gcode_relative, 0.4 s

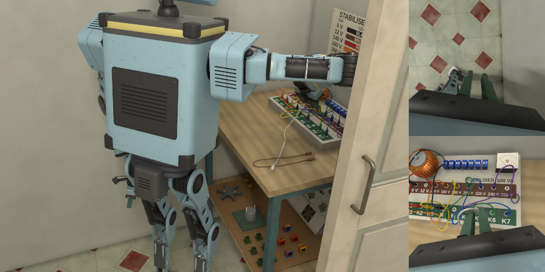R 431 -432 958, 48 -26 -84, -47 -88 1, 10. L 35 289 474, -15 21 -97, 88 47 -4, 20. Base. Camera -1049 -660 1682, 76 38 -52, 44 -90 -2

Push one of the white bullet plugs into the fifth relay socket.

T1 G91 G1 X3.9 Y-0.6 Z-39.8 A-0.3 B-1.0 C-0.7 S0.0
